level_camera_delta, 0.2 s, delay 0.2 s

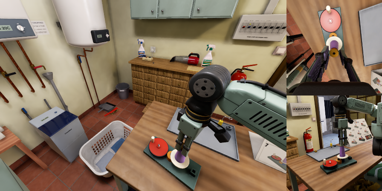R 148 359 216, 0 100 0, 74 0 67, 32. Base. Camera 1354, 0 57 82, 100 0 0

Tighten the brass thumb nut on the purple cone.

R499500500500438500489 B500500500
